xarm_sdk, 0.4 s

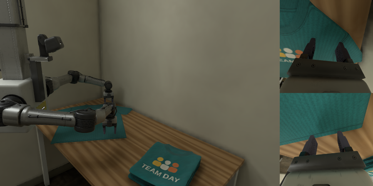R 502 78 53, 0 0 -100, 100 4 0, 60. L 440 668 52, 0 -1 -100, 98 18 0, 60. Base. Camera 617 -1096 690, 7 95 -29, 100 -6 3
right.set_servo_cartesian([502.3, 77.8, 53.0, -179.9, 0.0, 92.1])
right.set_gripper_position(543)
left.set_servo_cartesian([439.5, 667.7, 52.3, -179.7, 0.3, 100.6])
left.set_gripper_position(543)
base.move(0.0, 0.0, 0.0)

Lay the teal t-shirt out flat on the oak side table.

right.set_servo_cartesian([504.2, 88.0, 39.8, -180.3, 0.0, 96.7])
left.set_servo_cartesian([433.9, 686.5, 39.5, -179.8, 0.1, 97.1])
base.move(-0.1, -0.1, 0.0)
